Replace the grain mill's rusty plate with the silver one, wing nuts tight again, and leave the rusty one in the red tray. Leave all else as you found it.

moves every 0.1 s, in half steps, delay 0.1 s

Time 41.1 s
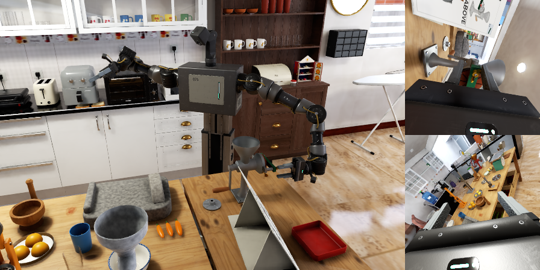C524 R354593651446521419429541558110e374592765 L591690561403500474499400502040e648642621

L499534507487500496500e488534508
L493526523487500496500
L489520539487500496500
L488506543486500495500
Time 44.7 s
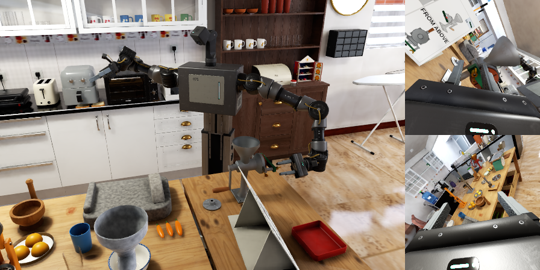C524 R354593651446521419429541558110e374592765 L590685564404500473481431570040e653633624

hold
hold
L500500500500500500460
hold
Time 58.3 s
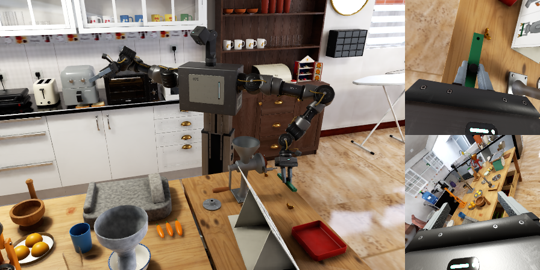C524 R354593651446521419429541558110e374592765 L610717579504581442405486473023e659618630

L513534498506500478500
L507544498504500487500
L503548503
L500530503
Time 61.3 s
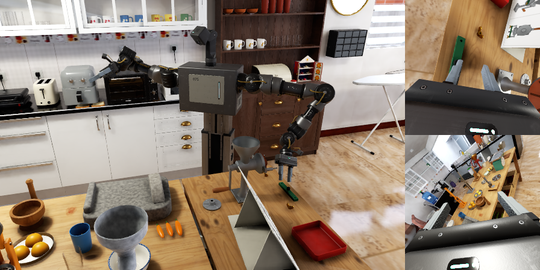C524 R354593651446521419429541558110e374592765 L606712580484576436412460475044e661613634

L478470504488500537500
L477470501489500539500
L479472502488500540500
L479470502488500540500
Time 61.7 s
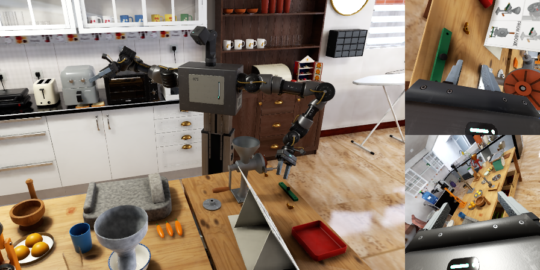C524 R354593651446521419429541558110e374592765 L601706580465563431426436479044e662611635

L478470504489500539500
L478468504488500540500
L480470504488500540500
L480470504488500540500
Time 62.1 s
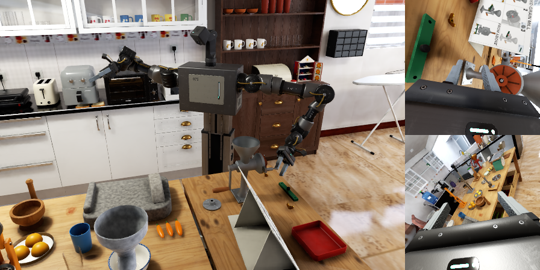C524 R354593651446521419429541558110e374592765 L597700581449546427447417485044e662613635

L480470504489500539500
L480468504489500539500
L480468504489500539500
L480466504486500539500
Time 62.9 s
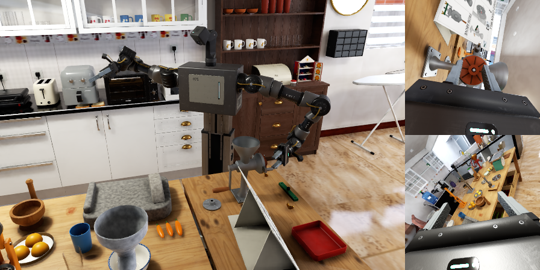C524 R354593651446521419429541558110e374592765 L588687583436503423496400499044e659629634

L444494484
L453500487499500501500
L473500491
hold
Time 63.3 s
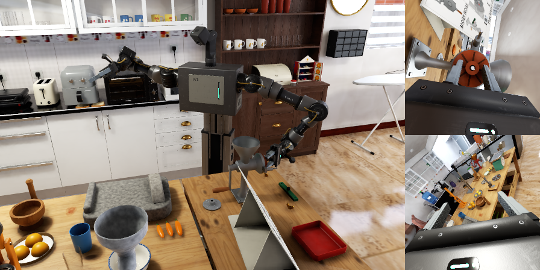C524 R354593651446521419429541558110e374592765 L578686580436499423500400500044e656635631

hold
L501500501500500500460
L499500501500500500460
L499500501500500500460
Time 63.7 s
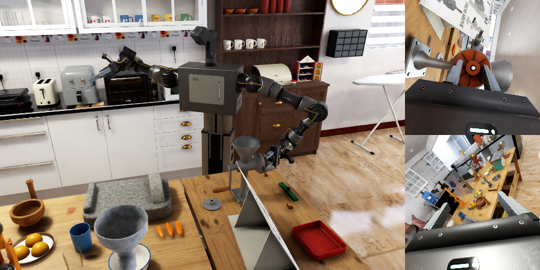C524 R354593651446521419429541558110e374592765 L578686580436500423500400500044e655636630

L500500500500500500460
L500500500501500499470
hold
hold
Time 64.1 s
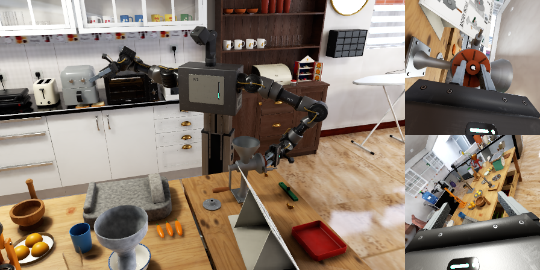C524 R354593651446521419429541558110e374592765 L577686580436500423500400500030e655636631

hold
L517500505
L534500510
L550500513500500500500
L557502514
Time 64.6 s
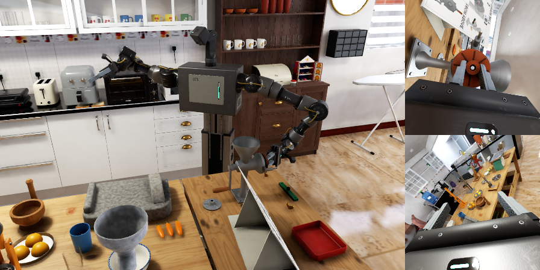C524 R354593651446521419429541558110e374592765 L580686581436500423500400500030e656634631

L571510511504500490500
L578516506505500480500
L582524499507500471500
L576530493508500467500
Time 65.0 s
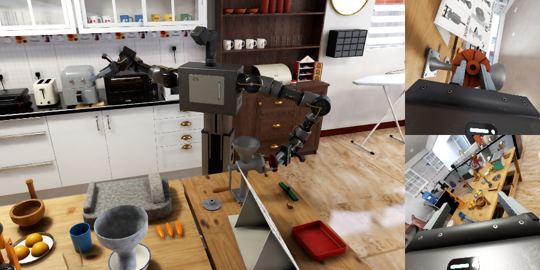C524 R354593651446521419429541558110e374592765 L594688583436506423493400498030e659627634

L571530484510500463500
L565530476510500463500
L556526465511500464500
L547522454511500464500
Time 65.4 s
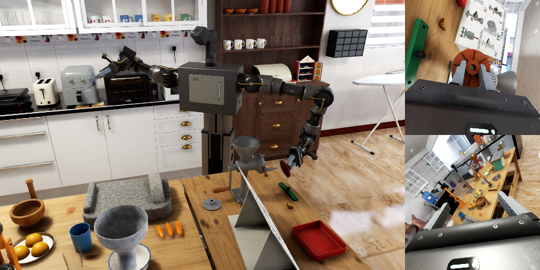C524 R354593651446521419429541558110e374592765 L610696579441529425466407491030e662614636

L534516439510500463500
L522514428510500463500
L511510413510500463500
L504506406510500463500
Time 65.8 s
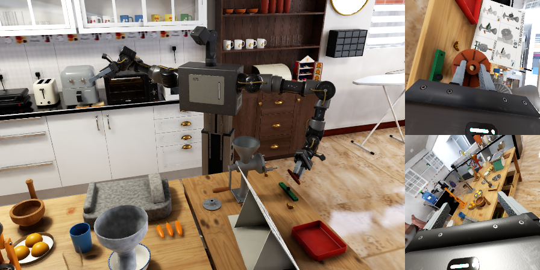C524 R354593651446521419429541558110e374592765 L617700565451549428442420485030e662608636

L502502399510500463500
L502502399510500463500
L501504401511500464500
L501502398510500463500
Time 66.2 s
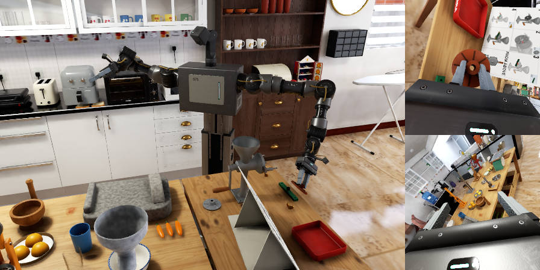C524 R354593651446521419429541558110e374592765 L617702545466565432423439480030e660613631

L501502398511500461500
L502502399510500463500
L502502399510500463500
L502502399510500463500
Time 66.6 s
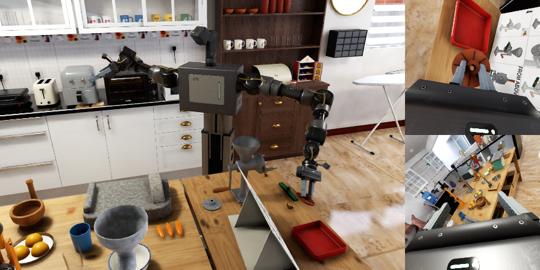C524 R354593651446521419429541558110e374592765 L617702527483575436411460477030e654622621

L499500400510500463500
L499502402510500463500
L499508412508500467500
L499520429506500473500
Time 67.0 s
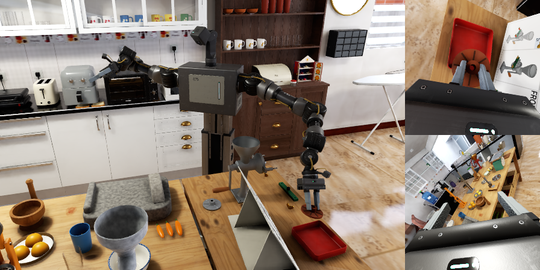C524 R354593651446521419429541558110e374592765 L617703503506582443404489475030e633632598

L499538459503500481500
L501552484
L503538500
L503516503
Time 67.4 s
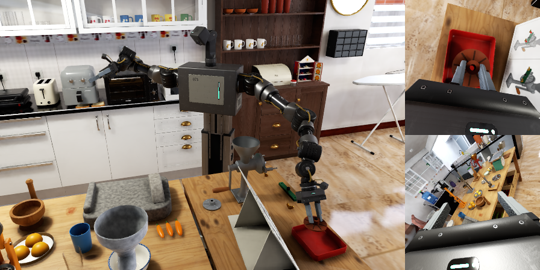C524 R354593651446521419429541558110e374592765 L617712496514582445403500475030e623636592

hold
hold
hold
hold
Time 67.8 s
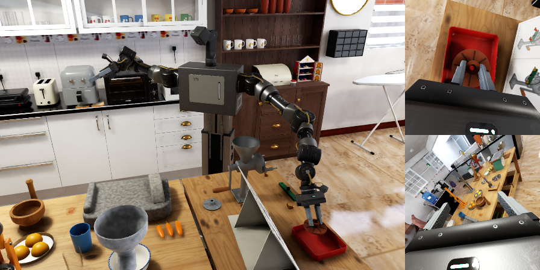C524 R354593651446521419429541558110e374592765 L617712496514582445403500475030e623636592

hold
L500496503
L500494503
hold
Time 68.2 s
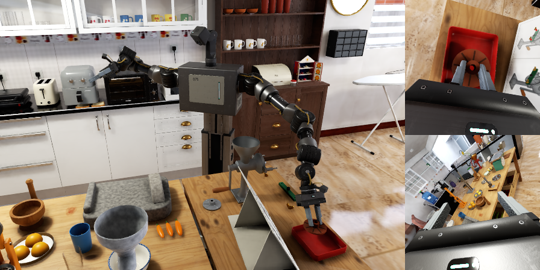C524 R354593651446521419429541558110e374592765 L617713496514582445403500475030e623636592

hold
hold
L503516494
L507536490
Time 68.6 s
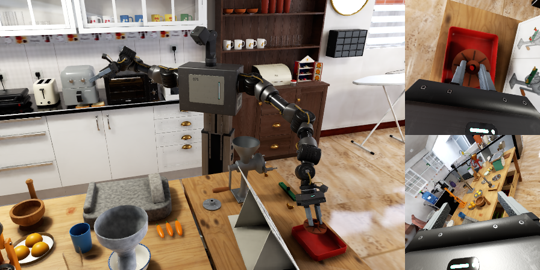C524 R354593651446521419429541558110e374592765 L618713495514582445403500475030e622637592

L504550493
L503550497
L500540500499498499500
L500530503
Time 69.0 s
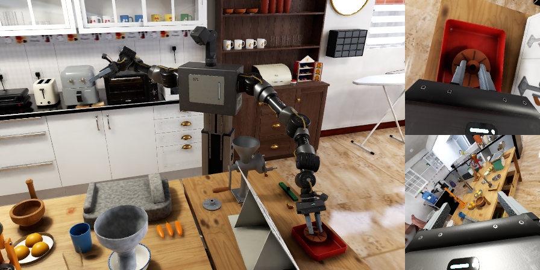C524 R354593651446521419429541558110e374592765 L618724494514582445403500475030e616642590

L499514501
L500506503500500500516
hold
hold
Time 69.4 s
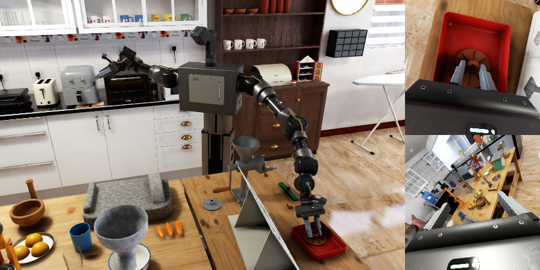C524 R354593651446521419429541558110e374592765 L618726494515582445403500474039e614643590

hold
hold
hold
hold
L500500500
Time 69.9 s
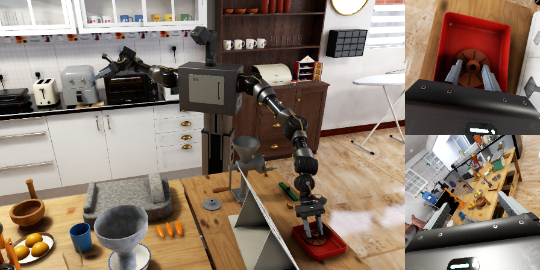C524 R354593651446521419429541558110e374592765 L618726495515582445403500474046e615643590

hold
L499502499
hold
hold
hold
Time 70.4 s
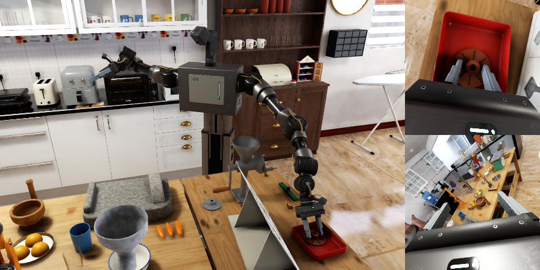C524 R354593651446521419429541558110e374592765 L618726494515582445403500474046e614644590

R500498500 L500498500
R500490500e500490500 L500488500e501486499
R500474500e501474501 L500472500e500470497
R500456500e500458500 L500456500e501456499
R501446501e499450499 L501448501e504450501
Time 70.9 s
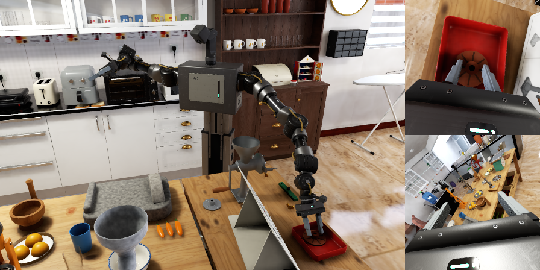C524 R354588651446521419429541558110e374588765 L618721494515582445403500474046e614638590

R501446501e500450497 L501446501e507450501
R501452501e500456500 L500452500e504454501
R500466500e500462503 L500466500e496464499
R499482499e502476504 L500484500e489478498
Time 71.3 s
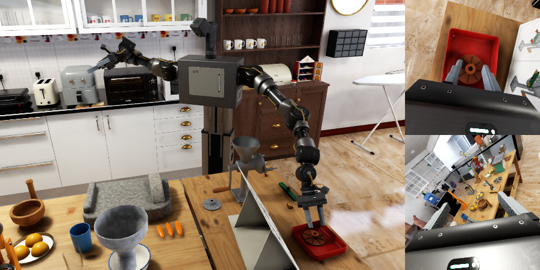C524 R354579651446521419429541558110e374578765 L618712494515582444403500474046e615629590

hold
R500500500
hold
hold
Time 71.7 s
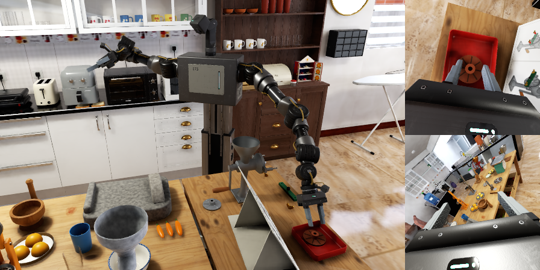C524 R354578651446521419429541558110e374577765 L618711494515582445403500474046e614628590

hold
L475466518503506500500
L449432538507510498500
L439412550508514497500
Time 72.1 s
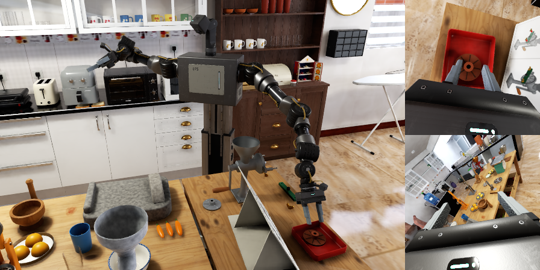C524 R354578651446521419429541558110e374577765 L614705498513583446403501477046e621624592

L437412551510514498500
L439414550508514500500
L437416548510514498500
L436418547510514498500
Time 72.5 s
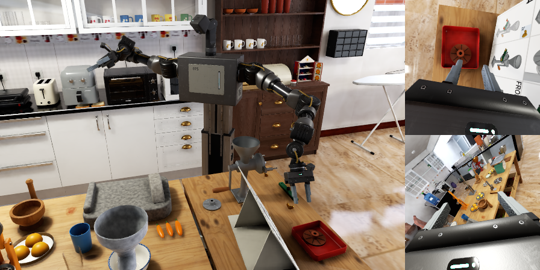C524 R354578651446521419429541558110e374577765 L603690507510585448401503486046e627618594

L436418547511514499500
L434420549511512499500
L430422547511512497500e479448473
L424430545513512495500e466434463
